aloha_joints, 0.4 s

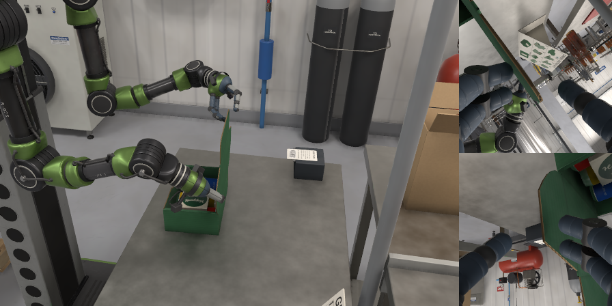R joints 7 -1 113 18 -59 -143, 573 -158 233, 31 62 -72, -88 48 3, 40, tips 0 -29 145, 12 28 147, -12 28 146. L joints 18 -3 113 81 -55 150, 561 158 329, 42 -79 -44, 77 5 64, 39, tips 0 28 145, 12 -27 146, -12 -27 146. Torso joints 719. Base. Camera 775 -1082 943, -14 84 -52, 98 17 1
[0.323, -0.061, 1.973, 1.412, -0.955, 2.618, 0.31, 0.000, 0.028, 0.145, 0.012, -0.027, 0.146, -0.012, -0.027, 0.146, 0.116, -0.023, 1.972, 0.308, -1.029, -2.492, 0.32, 0.000, -0.029, 0.145, 0.012, 0.028, 0.147, -0.012, 0.028, 0.146, 0.719, 0.000, 0.000, 0.000]

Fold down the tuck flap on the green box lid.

[0.300, -0.073, 1.962, 1.419, -0.930, 2.596, 0.20, 0.000, 0.021, 0.145, 0.012, -0.020, 0.146, -0.012, -0.021, 0.146, 0.116, -0.023, 1.973, 0.308, -1.029, -2.492, 0.32, 0.000, -0.029, 0.145, 0.012, 0.028, 0.146, -0.012, 0.028, 0.146, 0.719, 0.000, 0.000, 0.000]
